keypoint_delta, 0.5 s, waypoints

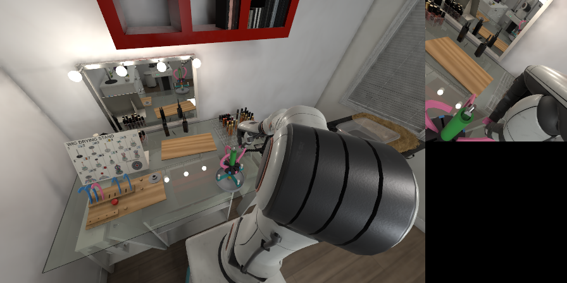R 161 552 548, -4 100 8, -44 -9 89, 0, tips 22 57 176, 23 76 178, 9 64 89, -15 61 79, -31 60 72. Base. Camera 873, 0 69 72, 100 0 0

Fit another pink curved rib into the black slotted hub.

R499501499500501501500501501t504530487i505471486m500500500r500501500l501499500 B500500500
